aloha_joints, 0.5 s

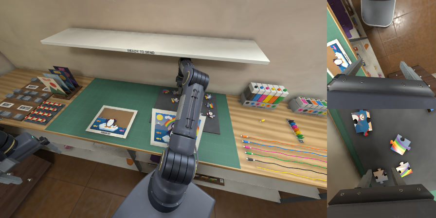R joints 64 46 14 43 -22 76 -67, 349 -730 60, 0 0 -100, -25 97 0, 56. L joints -25 23 3 89 -19 79 33, 437 88 240, 0 0 -100, 0 100 0, 110. Torso joints 483. Base. Head -53 49. Camera 20 -65 674, 39 -53 -75, -80 -60 0
[-0.432, 0.399, 0.052, 1.552, -0.335, 1.371, 0.579, 1.00, 1.119, 0.796, 0.248, 0.754, -0.380, 1.323, -1.177, 0.51, 0.483, 0.000, 0.000, 0.000, -0.927, 0.851]

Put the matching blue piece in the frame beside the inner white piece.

[-0.431, 0.400, 0.052, 1.551, -0.336, 1.371, 0.578, 1.00, 1.323, 0.850, 0.264, 0.588, -0.335, 1.391, -1.480, 0.51, 0.483, 0.000, 0.000, 0.001, -0.927, 0.851]
